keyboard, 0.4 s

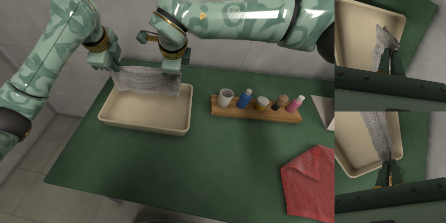R 23 315 411, 6 91 42, 14 -42 90, 7. L -175 315 442, 7 91 42, 15 -42 89, 7. Base. Head 0 52. Camera 1331, 0 79 62, 100 0 0

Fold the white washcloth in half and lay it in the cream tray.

L> x2
